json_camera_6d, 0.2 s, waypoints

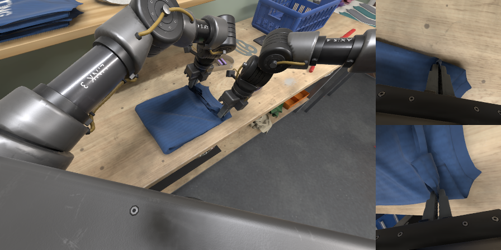R 136 -44 614, -33 55 76, 79 -27 54, 5. L 20 -188 706, -27 38 89, 83 -38 41, 4. Base. Head 12 57. Camera 683, 0 -54 -84
{"right": {"position": [0.136, -0.044, 0.614], "rotation": [-0.509, -0.786, 0.351, 0.795, -0.272, 0.542], "gripper": 0.005}, "left": {"position": [0.020, -0.188, 0.706], "rotation": [-0.497, -0.842, 0.212, 0.826, -0.383, 0.414], "gripper": 0.004}, "base": [0.000, 0.000, 0.000], "head": [0.202, 1.000]}

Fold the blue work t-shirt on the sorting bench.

{"right": {"position": [0.138, -0.044, 0.614], "rotation": [-0.510, -0.787, 0.347, 0.797, -0.281, 0.534], "gripper": 0.000}, "left": {"position": [0.021, -0.188, 0.707], "rotation": [-0.499, -0.840, 0.212, 0.827, -0.388, 0.407], "gripper": 0.001}, "base": [0.000, 0.000, 0.000], "head": [0.200, 1.000]}
